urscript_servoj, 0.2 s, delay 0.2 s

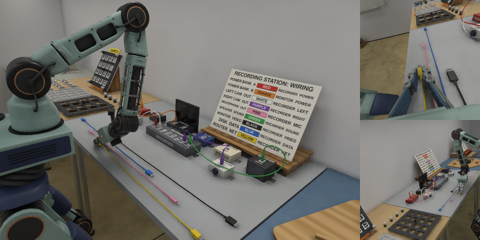R joints 7 57 -7 136 84 59 -18, 280 160 24, -6 82 -57, 100 9 2, 14. Torso joints 369. Base. Camera -103 -822 533, 61 70 -37, 76 -64 3
servoj([0.1189, 0.9994, -0.1241, 2.3747, 1.4593, 1.0257, -0.3216])
rq_move(230)
set_torso([0.369])
set_base([0.000, 0.000, 0.0000])

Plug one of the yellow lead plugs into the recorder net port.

servoj([0.0955, 0.7816, -0.1729, 2.3453, 1.2829, 1.0881, -0.0479])
rq_move(255)
set_base([0.000, 0.000, -0.0001])
